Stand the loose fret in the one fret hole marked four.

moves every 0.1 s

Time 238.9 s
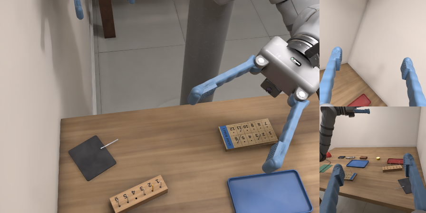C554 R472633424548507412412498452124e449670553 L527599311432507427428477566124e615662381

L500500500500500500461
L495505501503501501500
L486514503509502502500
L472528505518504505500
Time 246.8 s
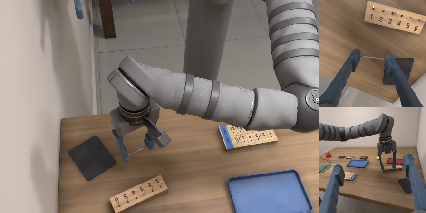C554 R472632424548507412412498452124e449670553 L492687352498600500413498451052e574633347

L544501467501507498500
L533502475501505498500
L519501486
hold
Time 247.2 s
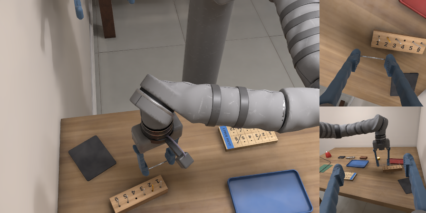C554 R472633424548507412412498452124e449670553 L503687343500600501410501456052e586628347

hold
hold
hold
L501505497
L503510494499499501500
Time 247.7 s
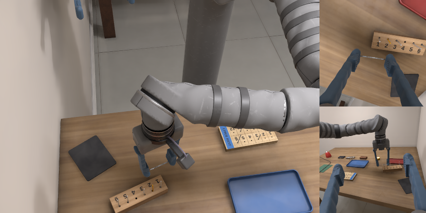C554 R472633424548507412412498452124e449670553 L504688343501600501410501456052e586627347

L504518492
L504522492
L503522495
L501518497
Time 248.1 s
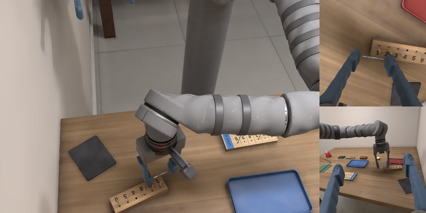C554 R472633424548507412412498452124e449670553 L505695341500600500410500456052e588629348

L500510499
L500505500
hold
hold
hold
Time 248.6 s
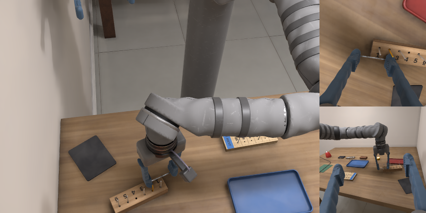C554 R472633424548507412412498452124e449670553 L505697340500600500410500456052e588630348

hold
L500502500
L500504500
L500506500
L499506500
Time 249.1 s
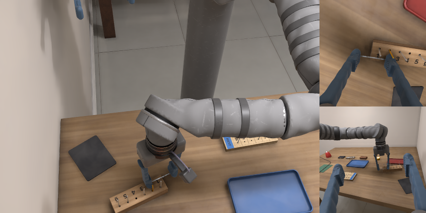C554 R472633424548507412412498452124e449670553 L505698340500600500410500456052e588631348

hold
L500500500500500500510
L500500500500500500509
hold
hold
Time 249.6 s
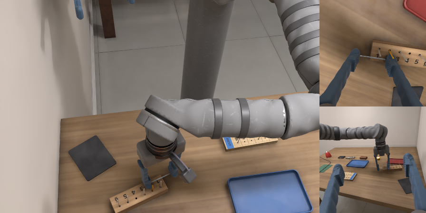C554 R472632424548507412412498452124e449670553 L505699340499600500410499456061e588631348

hold
hold
L500495500
L502489501500500500460
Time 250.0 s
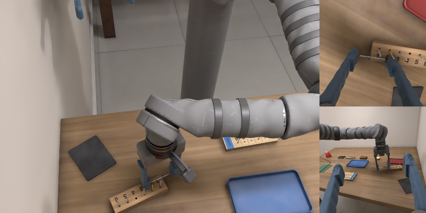C554 R472633424548507412412498452124e449670553 L505698340499600500410499456061e588631348

L506486505500500500460
L511487508500500500469
L510492507
L506496505
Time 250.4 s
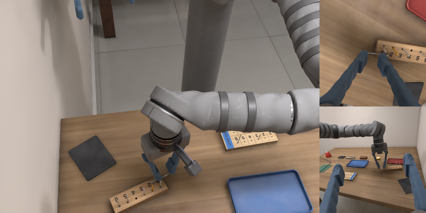C554 R472632424548507412412498452124e449670553 L507694342499600499410499455021e591627348

hold
hold
hold
hold
hold
